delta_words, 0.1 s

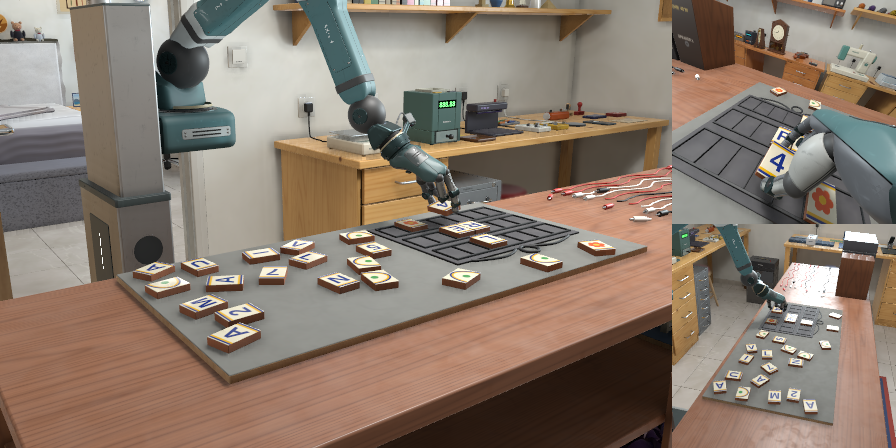R 214 327 1317, 38 89 25, 56 -1 -83, 33, tips 15 13 124, 15 78 125, 6 44 63. Base. Camera 384, 0 27 96, 100 1 0

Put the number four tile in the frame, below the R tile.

R right 1 down 4 away 12 tipaway 0 close 15t501522497i502479496m500500500 B500500500
